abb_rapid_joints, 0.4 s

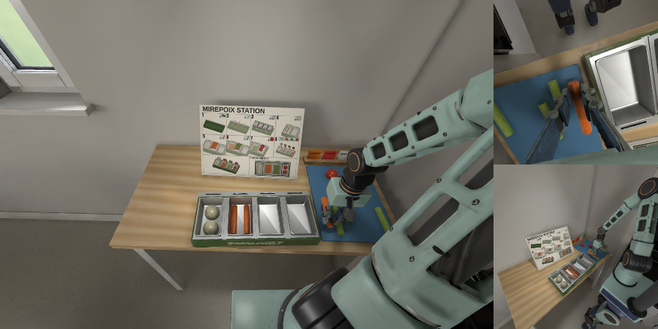R joints 59 28 37 135 -37 27 12, 330 -150 947, 0 0 -100, 7 100 0, 20. Torso joints 444. Base. Camera -1 134 1579, 67 -1 -74, -1 -100 0
MoveAbsJ [59.5,27.6,36.5,134.8,-36.7,27.5,11.6], vmax, fine, tool0;
g_MoveTo 20.1;
Set_torso [444.1];
Set_base [0.0,0.0,0.0];

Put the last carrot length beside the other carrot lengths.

MoveAbsJ [54.5,20.0,47.0,136.4,-25.3,36.1,15.3], vmax, fine, tool0;
g_MoveTo 14.5;
